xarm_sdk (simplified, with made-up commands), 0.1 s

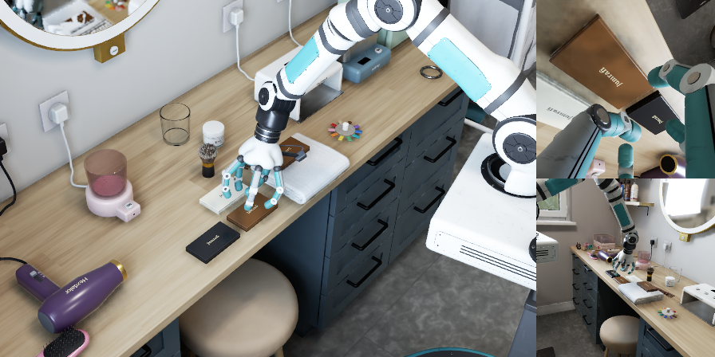R 628 82 68, 7 36 -93, 17 92 36, 62, tips 0 11 130, 45 -15 147, 31 43 147, -31 43 147, -44 -15 147. Camera -88 1338 1349, 36 -67 -65, -87 -49 3
arm.set_servo_cartesian([627.8, 81.5, 67.9, 158.8, -0.1, 169.2])
arm.set_gripper_position(334)
arm.move_thumb(0.0, 10.9, 129.9)
arm.move_index(45.4, -15.1, 147.2)
arm.move_middle(31.2, 43.0, 146.8)
arm.move_ring(-31.2, 43.0, 146.8)
arm.move_little(-44.5, -14.7, 147.1)

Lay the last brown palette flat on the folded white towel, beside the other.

arm.set_servo_cartesian([628.0, 85.4, 53.5, 161.4, -0.1, 169.2])
arm.set_gripper_position(331)
arm.move_thumb(0.0, 10.1, 131.8)
arm.move_index(45.0, -14.9, 147.2)
arm.move_middle(31.3, 43.2, 146.8)
arm.move_ring(-31.3, 43.2, 146.8)
arm.move_little(-44.2, -14.5, 147.0)
